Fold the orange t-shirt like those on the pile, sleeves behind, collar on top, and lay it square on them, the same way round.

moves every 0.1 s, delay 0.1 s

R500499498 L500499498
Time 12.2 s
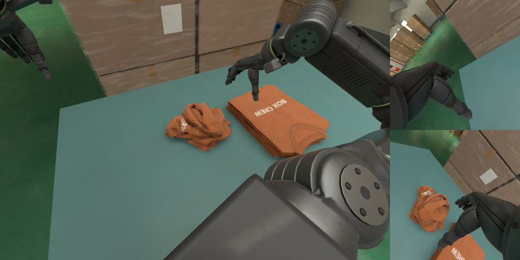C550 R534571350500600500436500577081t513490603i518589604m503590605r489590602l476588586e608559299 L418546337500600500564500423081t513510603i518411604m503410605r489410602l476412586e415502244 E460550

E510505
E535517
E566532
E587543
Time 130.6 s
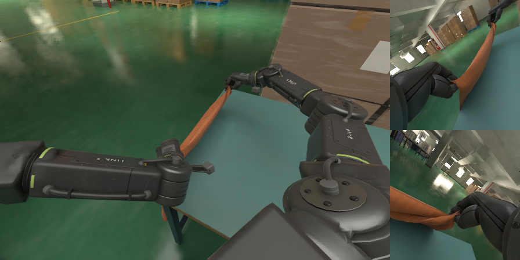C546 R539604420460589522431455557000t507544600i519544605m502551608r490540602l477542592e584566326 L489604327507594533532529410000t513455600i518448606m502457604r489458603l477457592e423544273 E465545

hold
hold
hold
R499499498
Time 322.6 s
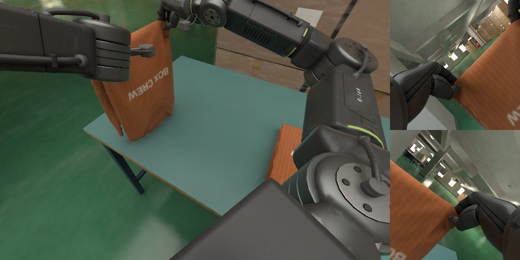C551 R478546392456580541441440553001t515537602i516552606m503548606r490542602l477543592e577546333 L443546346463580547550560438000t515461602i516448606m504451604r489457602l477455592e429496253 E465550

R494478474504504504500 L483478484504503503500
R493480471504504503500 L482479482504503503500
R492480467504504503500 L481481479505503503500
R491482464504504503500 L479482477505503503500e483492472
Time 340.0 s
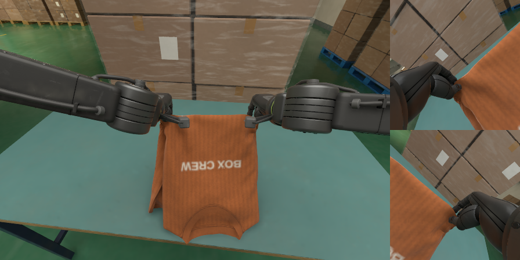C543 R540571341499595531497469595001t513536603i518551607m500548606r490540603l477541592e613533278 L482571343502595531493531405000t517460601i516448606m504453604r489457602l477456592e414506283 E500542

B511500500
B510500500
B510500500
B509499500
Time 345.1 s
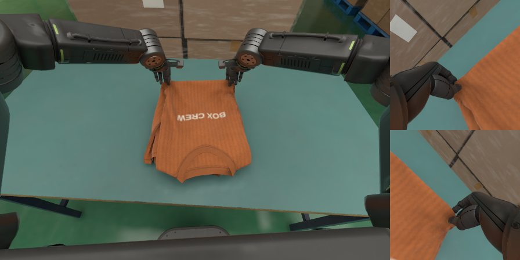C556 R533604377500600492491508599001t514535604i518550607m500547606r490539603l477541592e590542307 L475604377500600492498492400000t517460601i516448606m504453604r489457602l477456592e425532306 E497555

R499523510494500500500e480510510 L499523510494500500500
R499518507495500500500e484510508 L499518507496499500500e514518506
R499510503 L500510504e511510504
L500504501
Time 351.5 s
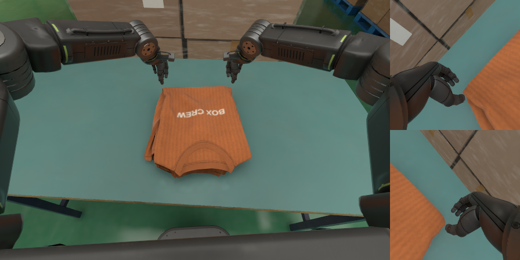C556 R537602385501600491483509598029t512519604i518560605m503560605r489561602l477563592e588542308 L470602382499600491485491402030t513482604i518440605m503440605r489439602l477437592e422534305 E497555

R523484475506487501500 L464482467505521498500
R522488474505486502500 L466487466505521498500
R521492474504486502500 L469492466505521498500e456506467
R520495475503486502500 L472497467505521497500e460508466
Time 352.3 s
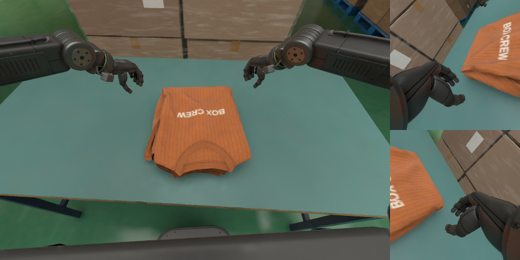C556 R551595369498600503452497588029t512518604i518560605m503560605r489561602l477563592e611542290 L449595361504600504439505421030t513482604i518440605m503440605r489439602l477437592e389536283 E497555

R516498472502485502500 L479508462504522495500
R516499472502485501500 L480511461504522496500
R515499472502485501500 L482514461503521496500
R513500476502488501500e512503479 L486514466503518496500
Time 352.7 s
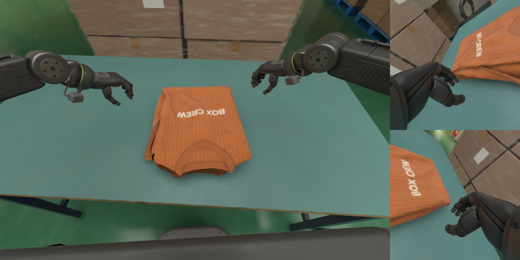C556 R556594360496600505437493577029t512518604i518560605m503560605r489561602l477563592e619545281 L442597348510599507422513439030t513482604i518440605m503440605r489439602l477437592e380544270 E497555

R510500481501490502500e509500483 L489513473502514497500
R506500489e504499492 L494508484
Re501500498 L497504492500504499500
R500500498
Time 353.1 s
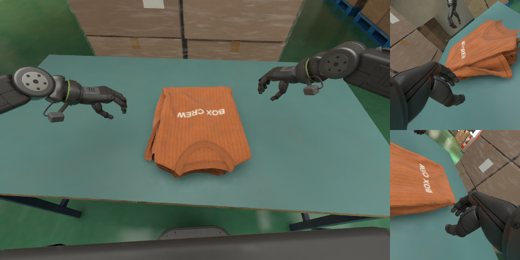C556 R560594353494600507428491568029t512518604i518560605m503560605r489561602l477563592e622545274 L438602339515598508413517454030t513482604i518440605m503440605r489439602l477437592e376548263 E497555

hold
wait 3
R501500499
hold
R501500498
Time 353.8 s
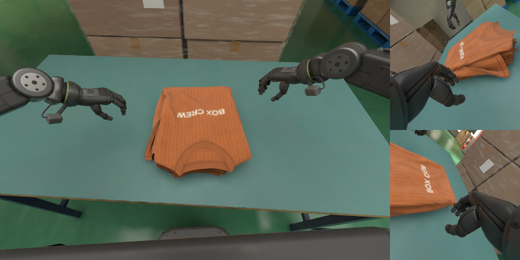C556 R560595353493600506427491568029t512518604i518560605m503560605r489561602l477563592e622545274 L438602338516598508412518455030t513482604i518440605m503440605r489439602l477437592e376548262 E497555

hold
hold
hold
B499500500
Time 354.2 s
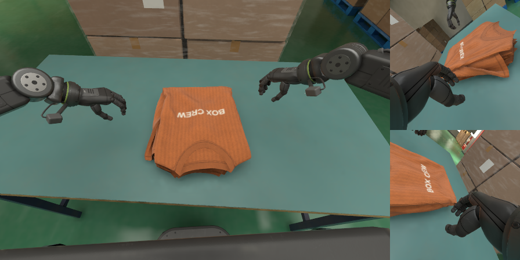C556 R560595352493600506427491568029t512518604i518560605m503560605r489561602l477563592e623546274 L438602338516598508412518455030t513482604i518440605m503440605r489439602l477437592e376548262 E497555

B491500500
B477500500
B461500500
B450500500
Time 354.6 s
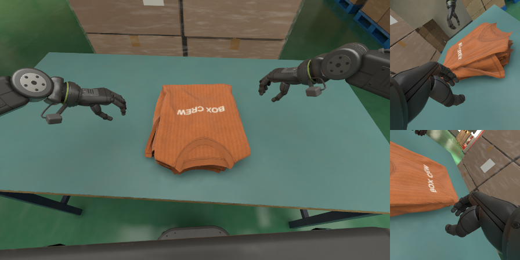C556 R560595351493600506427491568029t512518604i518560605m503560605r489561602l477563592e623545273 L438602337516598507412517455030t513482604i518440605m503440605r489439602l477437592e376548261 E497555

B445500500
B446500500
B455500500
B469500500
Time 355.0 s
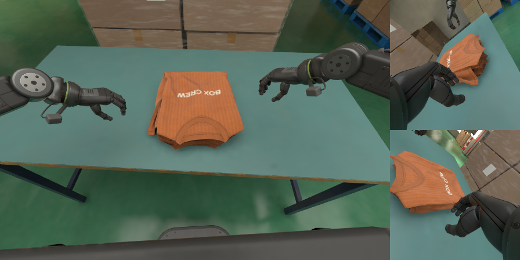C555 R560594353493600507427491568029t512518604i518560605m503560605r489561602l477563592e622546277 L438602339516598508412518455030t513482604i518440605m503440605r489439602l477437592e376549266 E497555

B485500500
R500502504
hold
hold
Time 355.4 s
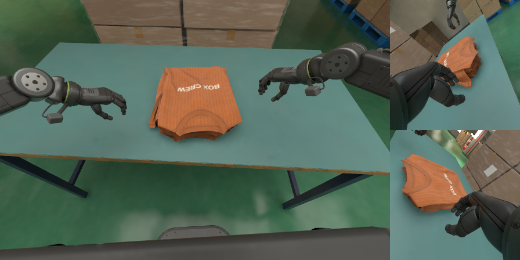C556 R560595353493600506427491568029t512518604i518560605m503560605r489561602l477563592e622546274 L438602339516598508412518455030t513482604i518440605m503440605r489439602l477437592e376549263 E497555

hold
hold
R491499494502502501500t500499500i500501500m500501500 L500499499500501500500
R481501493503504502500t500498500i500502500m500502500r500502500l500502500 L500500503500502500500r500501500
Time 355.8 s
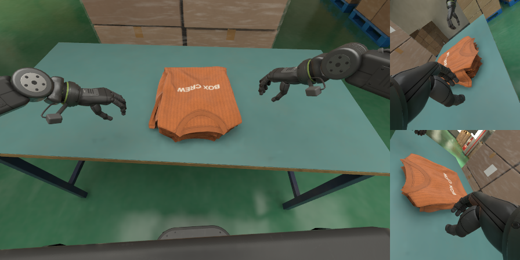C556 R560595353493600506427491568030t512518604i518560605m503560605r489561602l477563592e623546274 L438602338516598508412518455030t513482604i518440605m503440605r489439602l477437592e376548262 E497555

R467502488505507504500 L500501506500504500500
R458502483507509505500t500497500i500503500m500503500r500503500l500503500 L499501507501505500500
R451502480508510506500m500502500 L499501508501505500500
R448503479509510507500t500497500i500503500m500503500r500502500l500502500 L499500508500505500500t500498500i500501500m500501500l500501500
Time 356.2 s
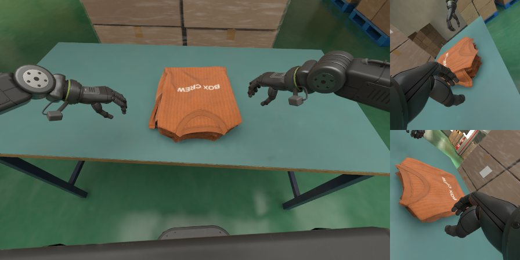C556 R549596349490599513434484573035t512516604i518563605m503563605r489564602l477565592e622546274 L438602340516598507410518459030t513482604i518440605m503440605r489439602l477437592e377549264 E497555

R448504481509510507500 L499501508500505500500t500499500
R448505482509510507500t500497500i500502500m500502500r500502500l500502500 L500502508500506500500
R449505483509510507500r500502500l500502500 L500502508501506501500
R451505484509510507500m500501500 L500502508501505501500
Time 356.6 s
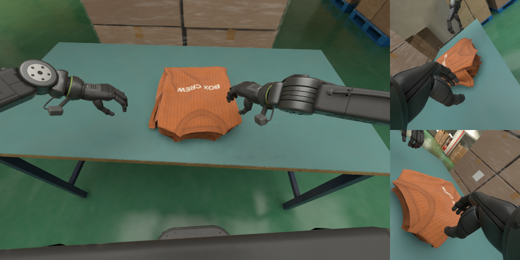C556 R531597343485596525445471578040t512513604i518566605m503566605r489566602l477568592e619550280 L438603344517598506408518465028t513481604i518441605m503440605r489439602l477438592e379550268 E497555

R465503488507507506500e481527522 L500501505i500499500
Re489529508 L500500502500502500500
Re497534495
Re498535491 L501499499500500500500
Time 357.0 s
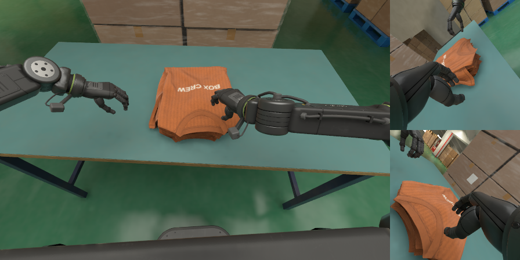C556 R520598339482593533453462580042t512512604i518566605m503566605r489567602l477569592e613559288 L438604345517598506407518469028t513481605i518440605m503440605r489439602l477438592e381550271 E497555

R501500499500500500500e498536490 L501499499
Re495534491
R497501498t501499500i500502500m500501500r500501500l500501500e491537492 Li500501500
R483503494503504502500e480540501 L500500502500502500500
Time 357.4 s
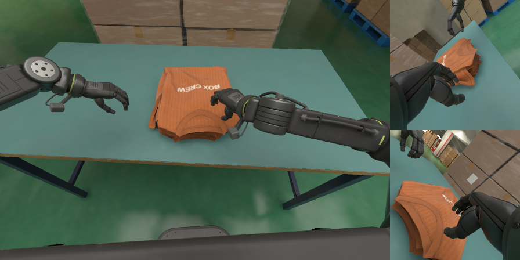C556 R520598339482593533453462580042t512512604i518566605m503567605r489567602l477569592e612571285 L438604345517598506407518469028t513481605i518440605m503440605r489439602l477438592e380550271 E497555

R466505489506507503500 L500501505500504500500
R452507486508510504500 L500502507500506499500
R445508485508510503500e438550518 L500503508501507499500
R448507486507508503500e426573491 L500503506501506499500
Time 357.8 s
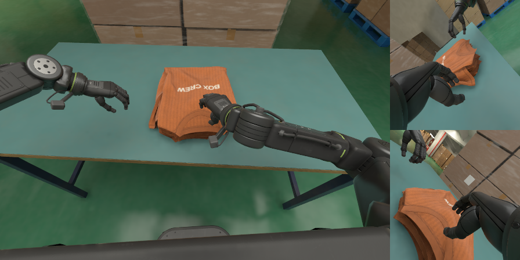C556 R508600337482590540461456581044t513511604i518568605m503567605r489568602l477570592e602585288 L438604347517598505405518474028t513481605i518441605m503441605r489439602l477438592e381551273 E497555

R458506487506507502500e413593452 L501502504501505499500
R469507490504507502500e418583438 L501501503500504499500
R474510491504508501500e431555446 L501501503500504500500
R467513491505509501500e444529465 L501502505500505500500
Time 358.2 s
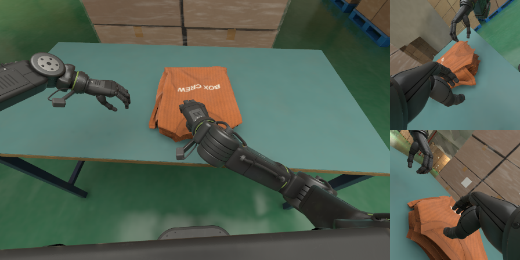C556 R494602333483587547470450582044t513511604i518568605m503567605r489568602l477570592e575612279 L438605349519598504404520480028t513481605i518441605m503441605r489439602l477438592e384552276 E497555

R459517490507510501500e446520469 L501504508500506500500
R458520490507510502500e447517463 L501506511501508499500
R462523491506509502500e452514459 L502506511501509499500
R473525496504507501500e466508469 L502507510501510499500
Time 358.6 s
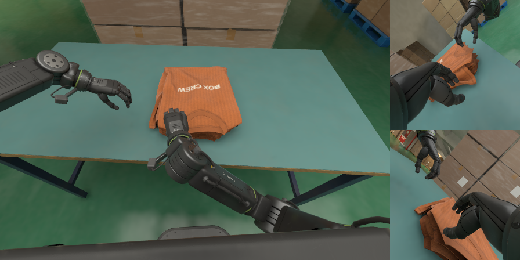C556 R481608331487583554481445581044t513511604i518568605m503567605r489568602l477570592e555621266 L438607352520598503403520488028t513481605i518441605m503441605r489439602l477438592e387554280 E497555

R482524501503505501500 L502505509500509500500
R492516503 L502503506
R497508502
R500501500500500500500
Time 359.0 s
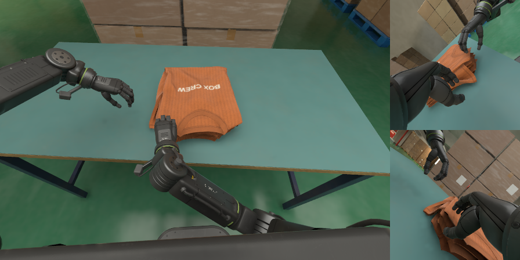C556 R475615331490582557486442580044t513511604i518568605m503567605r489568602l477570592e546623258 L438609356521598501402521497028t513481605i518441605m503441605r489439602l477438592e392556286 E497555

hold
hold
hold
hold
R502499500 L502499500
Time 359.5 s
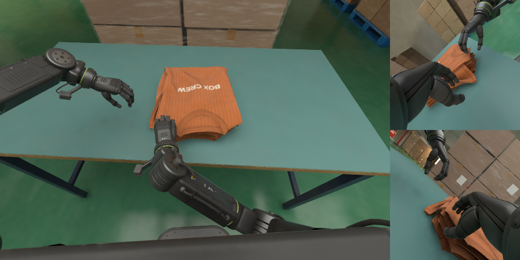C556 R474615331490582557486442580044t513511604i518568605m503567605r489568602l477570592e546623258 L438609356521598501402521497028t513481605i518441605m503441605r489439602l477438592e392556286 E497555

R502499500
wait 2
R501500500
R500500502
R500501505
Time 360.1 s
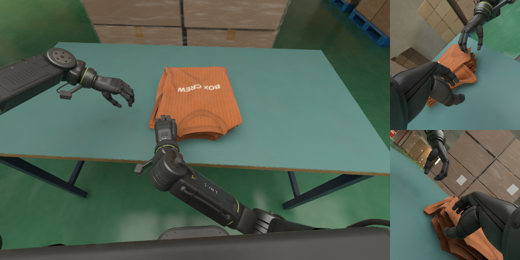C556 R475615332490582557486442580044t513511604i518568605m503567605r489568602l477570592e546623258 L438609356521598501402521497028t513481605i518441605m503441605r489439602l477438592e392556287 E497555

R499502509
R499503512499500500500
R499502514
R500500515
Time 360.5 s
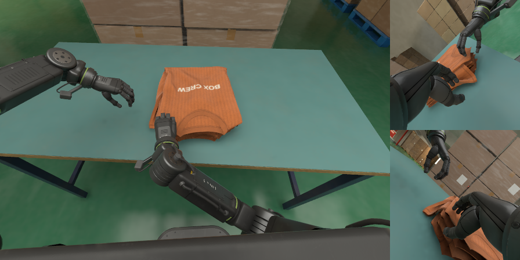C556 R474616335490582556486443581044t513511604i518568605m503567605r489568602l477570592e545623259 L438609356521598501402521497028t513481605i518441605m503441605r489439602l477438592e392556287 E497555

R500499515e499495515
R500498515e501495518
R500498513e502495516
R501499511t499501500
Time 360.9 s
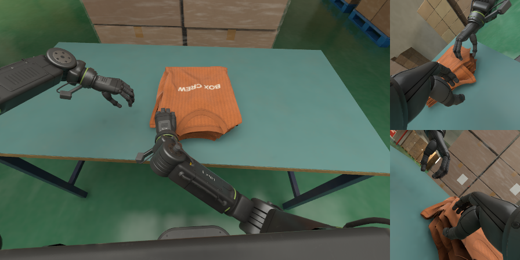C556 R474616341490582556486443581046t514510604i518568605m503567605r489568602l477570592e545621264 L438609356521598501402521497028t513481605i518441605m503441605r489439602l477438592e392556287 E497555

hold
Rt498502501
Rt498503501
R501500500
Rt497504500
